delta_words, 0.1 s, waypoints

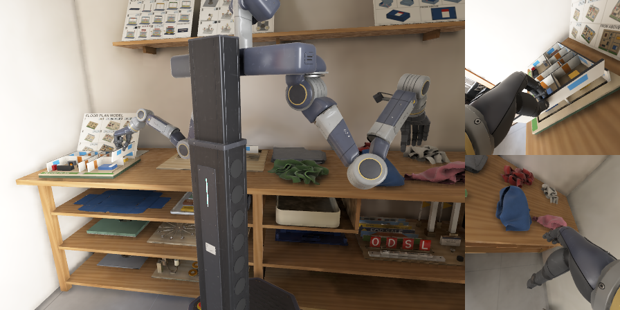R 599 253 987, 0 100 0, 65 0 76, 96, tips 15 -12 123, 21 106 124, 4 106 125, -13 107 122, -28 104 102. L -597 349 1499, -24 97 6, 96 25 -16, 1, tips 15 -38 124, 23 -54 125, 6 -53 126, -10 -43 56, -22 -41 51. Base. Camera 477, -1 26 97, 100 3 0

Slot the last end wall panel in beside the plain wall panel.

R right 1 L down 1 away 4 tipaway 1 cw 1 tipleft 1 close 1t502480491i498510496m500511494r500500499l501501501 B501500500
